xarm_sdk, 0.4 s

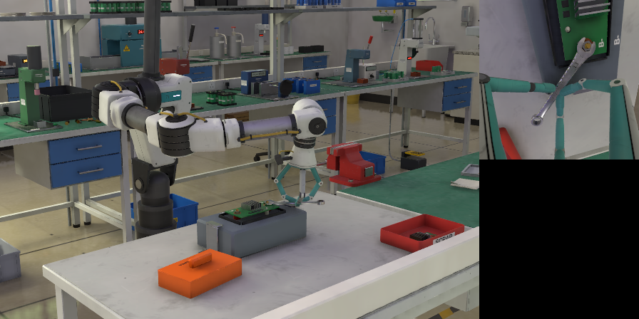R 584 36 74, -15 2 -99, -69 72 12, 7, tips 0 -14 164, 2 6 166, -7 6 166. Base. Camera 1726 -1413 671, -67 71 -23, 73 68 -1
arm.set_servo_cartesian([584.2, 36.4, 73.7, 173.3, -5.4, -135.6])
arm.set_gripper_position(33)
arm.move_thumb(0.0, -13.5, 164.4)
arm.move_index(1.6, 6.1, 166.4)
arm.move_middle(-7.4, 6.1, 165.8)
base.move(0.0, 0.0, 0.0)

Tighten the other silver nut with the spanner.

arm.set_servo_cartesian([601.6, 11.5, 73.3, 171.8, -5.6, -153.1])
arm.set_gripper_position(21)
arm.move_thumb(0.0, 2.6, 154.6)
arm.move_index(-10.5, -13.3, 153.3)
arm.move_middle(5.6, -2.9, 155.8)
base.move(0.1, -0.1, 0.0)
